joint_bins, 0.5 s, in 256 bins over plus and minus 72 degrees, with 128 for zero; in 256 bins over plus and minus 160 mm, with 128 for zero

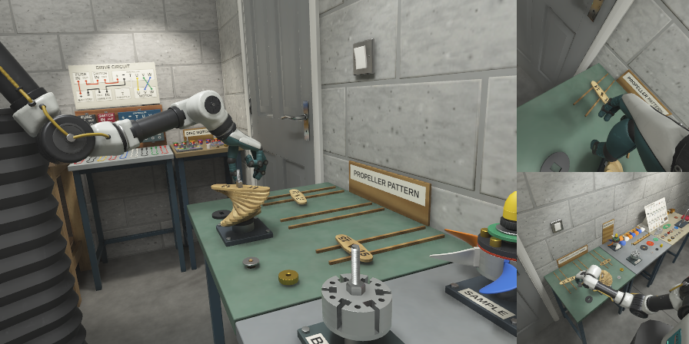R joints 20 10 82 1 -66 13, 553 -321 102, 0 0 -100, 97 -24 0, 44, tips 15 17 124, 23 77 125, 6 76 125, -10 41 66, -21 40 59. Torso joints 460. Base. Camera -40 -1013 322, 66 72 -22, 72 -69 -7

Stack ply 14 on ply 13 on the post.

128 128 128 128 128 128 118 128 128 128 128 128 128 128 128 128 128 128 128 128 128 128 128 177 64 128
